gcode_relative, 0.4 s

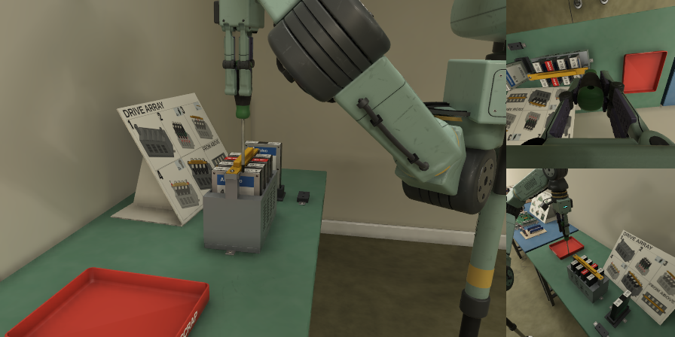R 572 -42 335, 1 -2 -100, 14 99 -2, 31. Base. Camera 406 682 385, 19 -95 -27, -98 -20 1

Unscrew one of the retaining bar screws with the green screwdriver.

G91 G1 X21.2 Y-15.6 Z0.2 A0.5 B-0.5 C-29.2 S1.0
